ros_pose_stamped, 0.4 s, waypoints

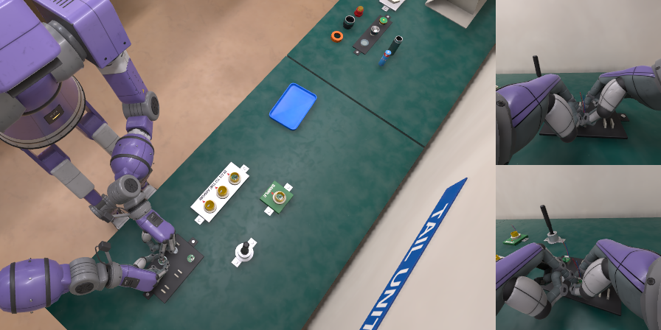R 490 -102 33, -5 65 -76, 100 7 -1, 7, tips 15 30 124, 15 60 126, 7 45 64, -10 43 56. L 482 -93 39, 42 -46 -78, -90 -33 -28, 0, tips 21 -44 81, 17 -47 124, 6 -43 75, -10 -40 66. Base. Camera 730 -87 1128, -20 32 -93, 78 62 5
right_pose: {position: {x: 0.4897, y: -0.1022, z: 0.0328}, orientation: {x: -0.641, y: -0.685, z: -0.234, w: 0.255}}
right_gripper: {position: 0.0075}
right_thumb: {thumb_x: 0.0153, thumb_y: 0.0302, thumb_z: 0.1241}
right_index: {index_x: 0.0155, index_y: 0.0603, index_z: 0.1256}
right_middle: {middle_x: 0.0067, middle_y: 0.0451, middle_z: 0.0638}
right_ring: {ring_x: -0.0100, ring_y: 0.0431, ring_z: 0.0561}
left_pose: {position: {x: 0.4816, y: -0.0932, z: 0.0392}, orientation: {x: 0.750, y: -0.575, z: 0.323, w: 0.058}}
left_gripper: {position: 0.0000}
left_thumb: {thumb_x: 0.0208, thumb_y: -0.0439, thumb_z: 0.0805}
left_index: {index_x: 0.0173, index_y: -0.0471, index_z: 0.1243}
left_middle: {middle_x: 0.0063, middle_y: -0.0434, middle_z: 0.0747}
left_ring: {ring_x: -0.0102, ring_y: -0.0403, ring_z: 0.0664}
base: {forward: 0.0000, left: 0.0000, turn_left: 0.000}

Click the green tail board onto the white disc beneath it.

right_pose: {position: {x: 0.4899, y: -0.1019, z: 0.0333}, orientation: {x: -0.640, y: -0.685, z: -0.235, w: 0.256}}
right_gripper: {position: 0.0000}
right_thumb: {thumb_x: 0.0170, thumb_y: 0.0383, thumb_z: 0.1221}
right_index: {index_x: 0.0165, index_y: 0.0522, index_z: 0.1236}
right_middle: {middle_x: 0.0066, middle_y: 0.0452, middle_z: 0.0638}
right_ring: {ring_x: -0.0099, ring_y: 0.0427, ring_z: 0.0564}
left_pose: {position: {x: 0.4808, y: -0.0928, z: 0.0274}, orientation: {x: 0.751, y: -0.574, z: 0.320, w: 0.059}}
left_thumb: {thumb_x: 0.0208, thumb_y: -0.0440, thumb_z: 0.0806}
left_index: {index_x: 0.0172, index_y: -0.0476, index_z: 0.1244}
left_middle: {middle_x: 0.0062, middle_y: -0.0429, middle_z: 0.0750}
left_ring: {ring_x: -0.0102, ring_y: -0.0404, ring_z: 0.0663}
base: {forward: 0.0000, left: 0.0001, turn_left: 0.000}
